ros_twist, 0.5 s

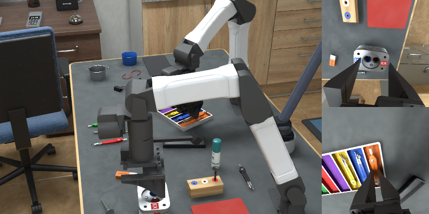R 248 -171 28, 0 -1 -100, -55 83 -1, 12. L 399 298 121, -1 3 -100, 1 100 3, 75. Camera 451 1118 815, -6 -86 -50, -100 7 -1

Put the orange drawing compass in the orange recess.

right_twist: {linear: {x: 0.001, y: 0.000, z: -0.022}, angular: {x: 0.00, y: 0.00, z: 0.00}}
right_gripper: {position: 0.002}
left_twist: {linear: {x: 0.000, y: 0.000, z: 0.000}, angular: {x: 0.00, y: 0.00, z: 0.00}}
left_gripper: {position: 0.075}
